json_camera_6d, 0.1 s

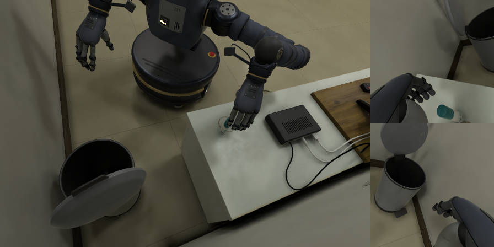R -297 -235 685, -13 49 86, -41 76 -49, 96, tips 15 -12 123, 21 106 124, 4 106 125, -13 107 122, -28 104 102. L 161 -24 649, -10 52 85, 34 -78 52, 55, tips 15 -12 124, 21 -82 125, 4 -82 125, -13 -83 122, -28 -85 110. Camera 1050, 13 -49 -86
{"right": {"position": [-0.297, -0.235, 0.685], "rotation": [0.901, 0.422, -0.101, -0.414, 0.765, -0.494], "gripper": 0.096, "thumb": [0.015, -0.012, 0.123], "index": [0.021, 0.106, 0.124], "middle": [0.004, 0.106, 0.125], "ring": [-0.013, 0.107, 0.122], "little": [-0.028, 0.104, 0.102]}, "left": {"position": [0.161, -0.024, 0.649], "rotation": [-0.934, -0.342, 0.099, 0.341, -0.780, 0.525], "gripper": 0.055, "thumb": [0.015, -0.012, 0.124], "index": [0.021, -0.082, 0.125], "middle": [0.004, -0.082, 0.125], "ring": [-0.013, -0.083, 0.122], "little": [-0.028, -0.085, 0.110]}}

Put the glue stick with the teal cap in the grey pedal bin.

{"right": {"position": [-0.297, -0.235, 0.685], "rotation": [0.901, 0.422, -0.101, -0.414, 0.765, -0.494], "gripper": 0.096, "thumb": [0.015, -0.012, 0.123], "index": [0.021, 0.106, 0.124], "middle": [0.004, 0.106, 0.125], "ring": [-0.013, 0.107, 0.122], "little": [-0.028, 0.104, 0.102]}, "left": {"position": [0.160, -0.021, 0.652], "rotation": [-0.931, -0.349, 0.103, 0.349, -0.777, 0.524], "gripper": 0.051, "thumb": [0.015, -0.017, 0.124], "index": [0.021, -0.078, 0.125], "middle": [0.004, -0.078, 0.125], "ring": [-0.013, -0.079, 0.122], "little": [-0.028, -0.082, 0.110]}}
